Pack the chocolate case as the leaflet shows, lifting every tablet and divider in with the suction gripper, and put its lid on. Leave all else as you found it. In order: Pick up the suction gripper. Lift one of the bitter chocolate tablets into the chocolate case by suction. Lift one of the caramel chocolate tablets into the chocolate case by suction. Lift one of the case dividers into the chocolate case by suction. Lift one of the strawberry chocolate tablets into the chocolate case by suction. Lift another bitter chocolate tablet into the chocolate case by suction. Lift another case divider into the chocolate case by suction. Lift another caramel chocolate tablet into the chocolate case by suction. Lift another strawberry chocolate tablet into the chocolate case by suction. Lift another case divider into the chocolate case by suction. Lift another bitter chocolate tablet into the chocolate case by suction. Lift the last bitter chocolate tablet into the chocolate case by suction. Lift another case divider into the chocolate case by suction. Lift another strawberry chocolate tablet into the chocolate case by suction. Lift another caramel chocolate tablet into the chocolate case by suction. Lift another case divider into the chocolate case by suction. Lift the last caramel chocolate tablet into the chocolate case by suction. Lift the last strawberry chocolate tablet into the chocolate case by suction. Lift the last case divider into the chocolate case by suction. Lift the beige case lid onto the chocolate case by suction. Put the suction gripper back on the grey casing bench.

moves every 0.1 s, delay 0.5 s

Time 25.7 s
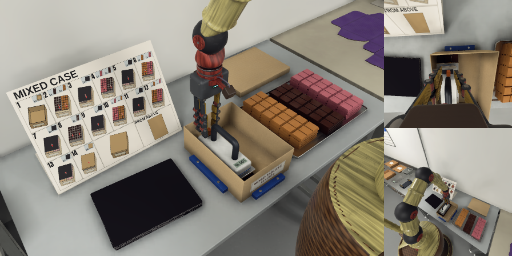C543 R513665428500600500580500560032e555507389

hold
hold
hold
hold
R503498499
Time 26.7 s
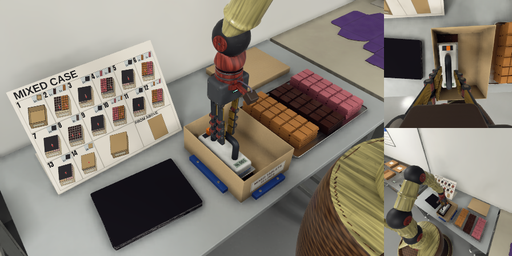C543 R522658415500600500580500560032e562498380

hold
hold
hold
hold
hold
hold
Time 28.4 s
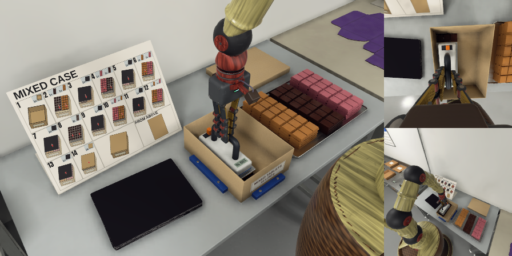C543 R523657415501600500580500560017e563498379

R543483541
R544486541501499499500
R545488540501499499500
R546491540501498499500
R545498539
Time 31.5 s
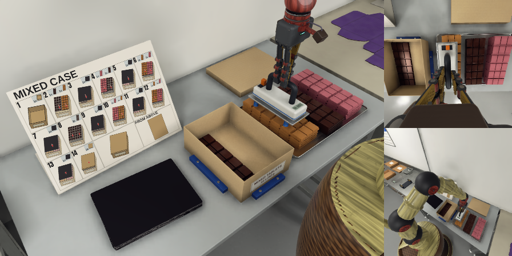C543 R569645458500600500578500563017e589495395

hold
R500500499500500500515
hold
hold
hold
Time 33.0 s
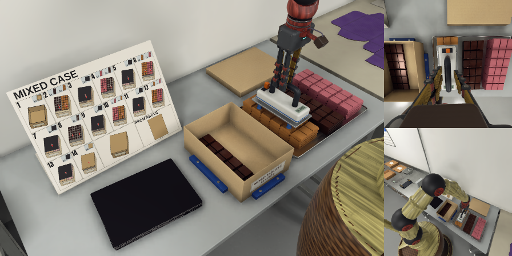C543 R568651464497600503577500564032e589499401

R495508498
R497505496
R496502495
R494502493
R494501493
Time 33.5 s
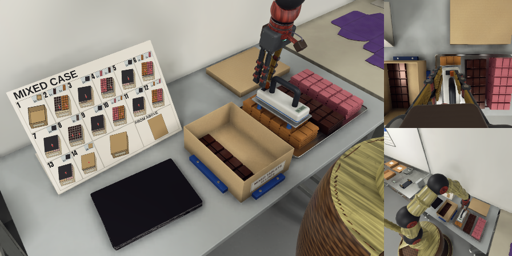C543 R557656473492599510577500564032e585504405

R497497496
R501492499
R510490503
R518490505
R525491497498500499500
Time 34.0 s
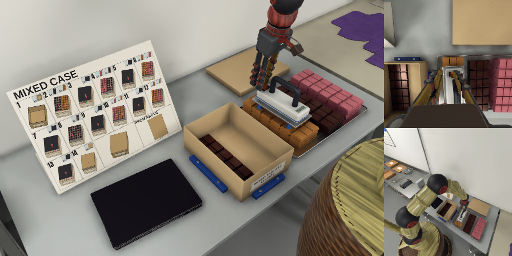C543 R555657471491599511577499564032e583505405

R526490487496500497500
R526490476494500495500
R523491472493500494500
R519493475494500495500
R513495482496500496500
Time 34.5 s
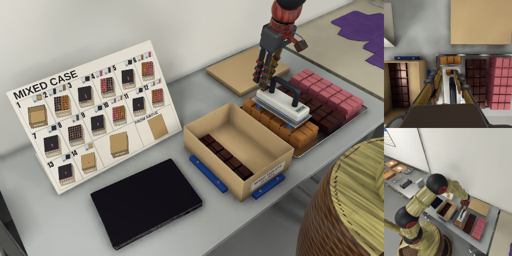C543 R560654472491599510577500564032e586502404

R507497491
hold
R501498499
hold
hold
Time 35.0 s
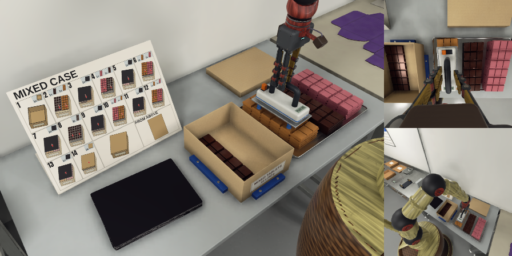C543 R571651462498600501577500564032e589499400

hold
R500498499500500500477
hold
hold
hold
hold
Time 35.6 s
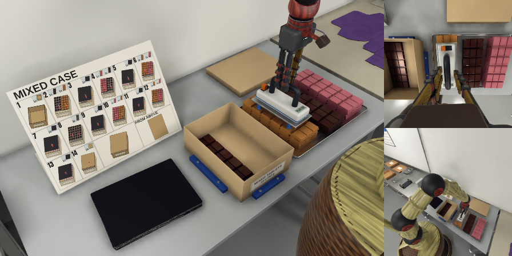C543 R572651461500600500577500564032e590498399

hold
hold
hold
hold
hold
R501497499
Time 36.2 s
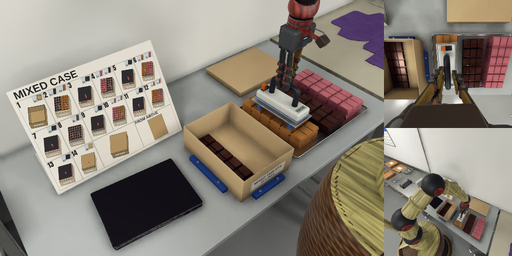C543 R572651461500600500577500564018e590498399

R501488499
R499476497
R493460492
R485450481501501501500
R474455470502501501500
R465468461502501501500
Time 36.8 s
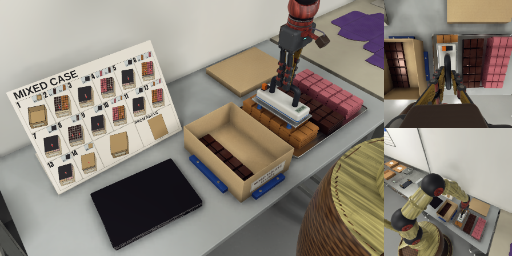C543 R572651461500600500577500564017e590498399

R460483456502501501500
R458489458501502502500
R460493458501502502500
R464495462
R474498470501501502500
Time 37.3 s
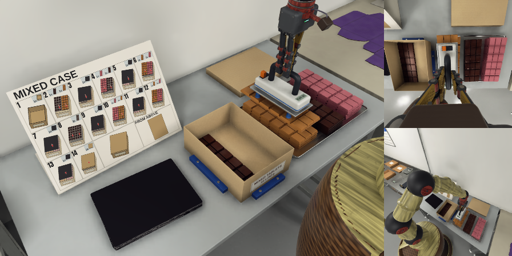C543 R565633452499600502578500563017e590487381

R485501480501500502500
R494501491
R499500497
hold
hold
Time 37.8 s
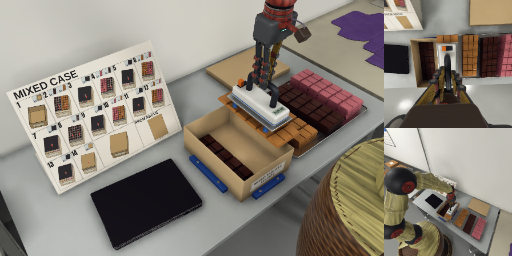C543 R545630432498600505579499561017e587484369

hold
hold
hold
hold
hold
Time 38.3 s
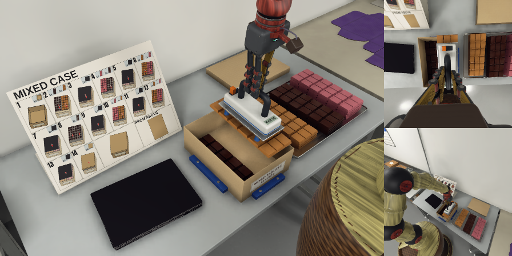C543 R542632428496600506579500561017e586484368

R502496500
R503496500
hold
hold
hold
R500501499
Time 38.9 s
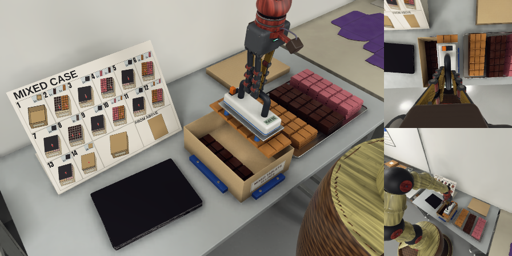C543 R542632428496600506579500561017e586484368

R500505498
R502508498
R504506498
R507503498
R507502498499501500500
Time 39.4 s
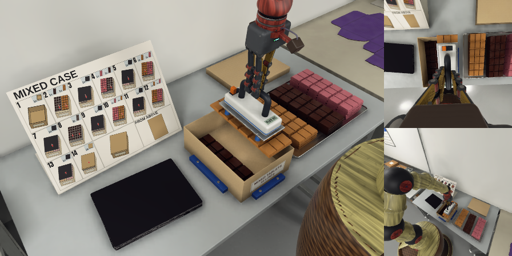C543 R542632428496600506579500561017e586484368

R505506500
R501514503498500498500
R499526504496500497500
R497535505496500497500
R498538503498500498500
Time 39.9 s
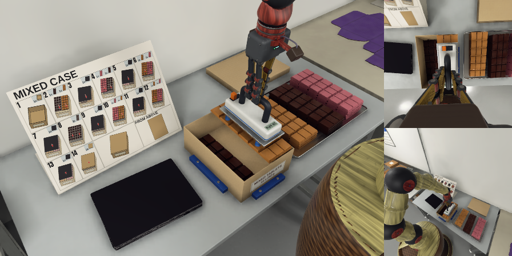C543 R543636428496600506579500561017e585485370

R499532502499500499500
R501522499
R501512499
R501504499
R501499499
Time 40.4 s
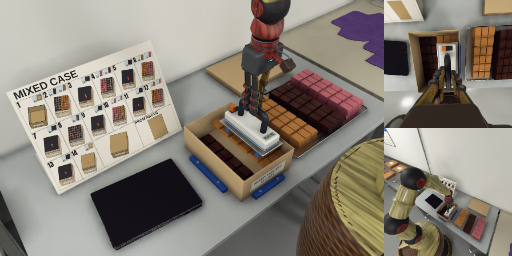C543 R542651430500600500580500561017e576494383

hold
hold
R501497500
hold
hold
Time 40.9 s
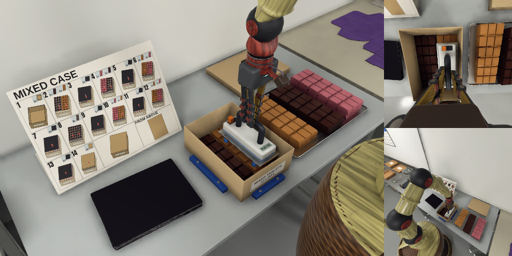C543 R542658430500600500580500560017e573498388

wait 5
R501498499500500500515
hold
hold
hold
hold
R502499500
hold
hold
R499500502
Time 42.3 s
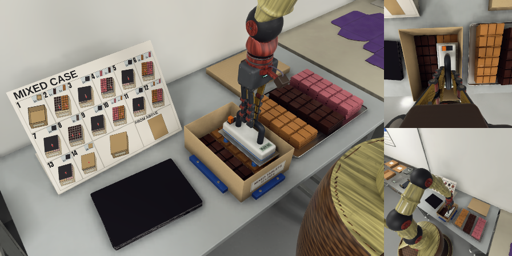C543 R542658430500600500580500560018e573498387

R491505513
R481510526
R475515534
R476517534
R483514527
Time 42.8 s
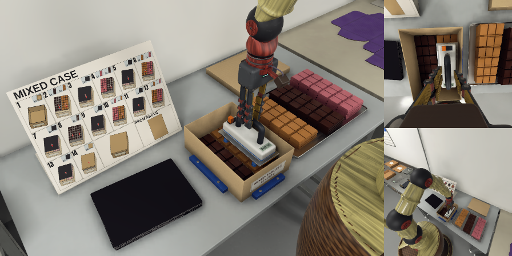C543 R542658430500600500580500560032e573499388

R491509519
R500503511
R506500507
R508499505
R507499504
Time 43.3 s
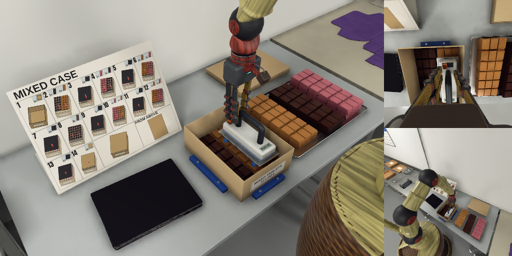C543 R533665442500600499580500560032e566507397

R502498500
R498496494
R499493486
R505490479
R516484470
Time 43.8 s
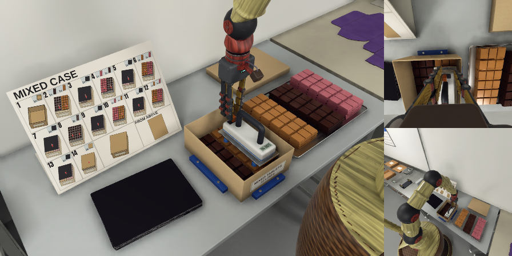C543 R531667448500600500580500560032e565510401

R525480464
R527480465
R522485471
R513492484
hold
